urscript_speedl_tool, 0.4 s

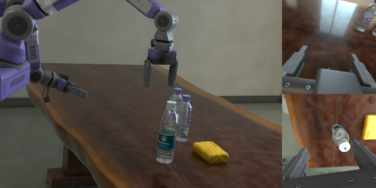R 102 351 1575, 0 100 0, 86 0 51, 94. L -223 511 1965, 82 37 43, 46 0 -89, 94. Camera 641, 3 24 97, 99 -10 0

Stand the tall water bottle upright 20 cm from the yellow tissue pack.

halt
